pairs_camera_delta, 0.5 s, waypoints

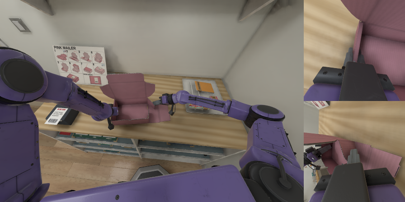R 21 17 733, -77 19 61, 64 10 76, 0. L -252 72 707, -4 9 100, 100 -6 5, 13. Base. Head -8 52. Camera 1450, 0 -61 -79

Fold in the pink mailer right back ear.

R: position x=-72 y=+14 z=-13 rotation rx=-0.2 ry=-0.2 rz=-0.2 | L: position x=-1 y=+0 z=+0 rotation rx=+0.1 ry=-0.5 rz=-0.6 grip=-13 | base forward=+0 left=+0 turn_left=+0.0
